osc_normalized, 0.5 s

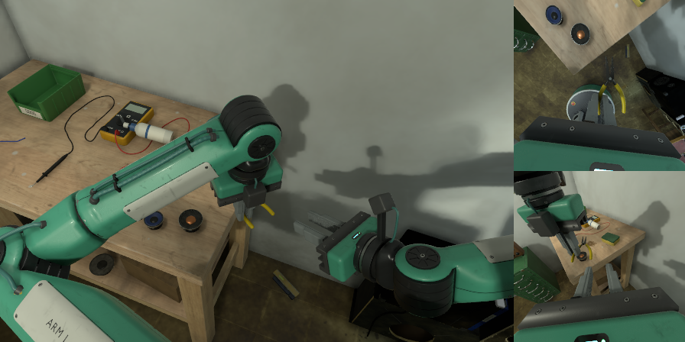R 425 283 200, 44 78 -44, 87 -50 -1, 26. L 415 400 181, 1 0 -100, 69 -72 0, 6. Camera 68 290 707, 64 17 -75, 34 -94 7

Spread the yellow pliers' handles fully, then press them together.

[0.028, 0.094, -0.042, 0.008, -0.008, 0.003, 0.53, 0.006, -0.113, 0.020, 0.003, 0.002, 0.007, 1.00]
